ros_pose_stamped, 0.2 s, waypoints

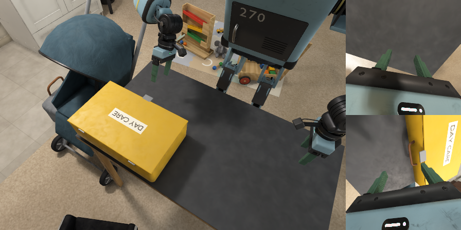R 359 -295 154, 41 0 -91, 91 0 41, 90. L 405 303 151, 9 0 -100, -99 -9 -9, 60. Base. Camera 888 90 806, -48 -30 -82, -52 85 0
right_pose: {position: {x: 0.3587, y: -0.2947, z: 0.1538}, orientation: {x: 0.693, y: 0.691, z: 0.148, w: 0.145}}
right_gripper: {position: 0.0903}
left_pose: {position: {x: 0.4051, y: 0.3034, z: 0.1511}, orientation: {x: -0.737, y: 0.674, z: -0.034, w: 0.030}}
left_gripper: {position: 0.0605}
base: {forward: 0.0000, left: 0.0000, turn_left: 0.000}

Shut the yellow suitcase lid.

right_pose: {position: {x: 0.3558, y: -0.2945, z: 0.1601}, orientation: {x: 0.697, y: 0.695, z: 0.127, w: 0.122}}
left_pose: {position: {x: 0.4052, y: 0.3035, z: 0.1512}, orientation: {x: -0.737, y: 0.675, z: -0.035, w: 0.030}}
base: {forward: -0.0001, left: -0.0001, turn_left: 0.000}
